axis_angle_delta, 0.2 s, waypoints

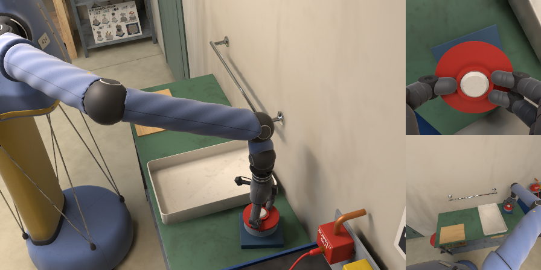R 902 -602 91, 0 1 -100, 41 91 1, 45, tips 0 -34 158, 15 33 160, -15 33 160. Base. Camera 784 -1606 1281, -4 77 -64, 100 -1 -7

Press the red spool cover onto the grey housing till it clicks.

position: 0.0 0.0 -0.8; rotation: -0.37 0.73 0.58 0.1; gripper: 3.0; thumb: 0.0 0.7 -0.2; index: 0.0 -0.6 -0.2; middle: 0.0 -0.4 -0.1
